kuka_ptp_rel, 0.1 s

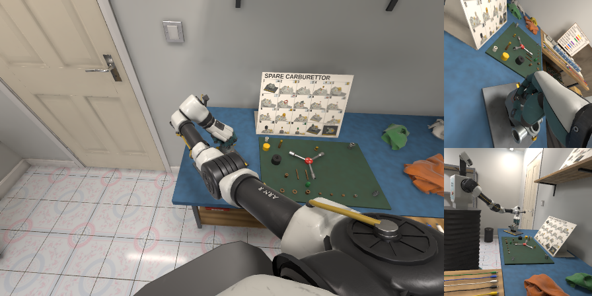R joints 51 -6 37 -35 -112 125, 540 -278 97, -3 -3 -100, -59 -81 4, 6, tips 17 32 106, 18 62 108, 6 44 74, -10 41 66, -21 39 60. Torso joints 395. Base. Head -26 49. Camera 69 -37 694, 58 -28 -76, -43 -90 0

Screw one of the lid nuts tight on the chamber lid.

PTP_REL {A1 -3.84, A2 -0.55, A3 6.41, A4 -3.38, A5 2.81, A6 -8.82}
